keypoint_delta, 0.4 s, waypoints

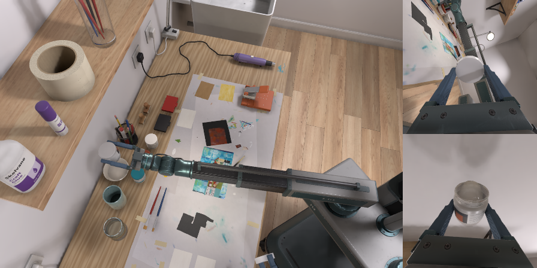R -353 1041 491, -95 -27 13, -16 7 -99, 66. L 229 1104 111, -26 0 97, 25 -97 6, 66. Camera 1252, 1 88 48, 100 -1 0

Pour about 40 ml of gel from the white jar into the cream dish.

R500499501499501489502501509 L500500500498509499503490501
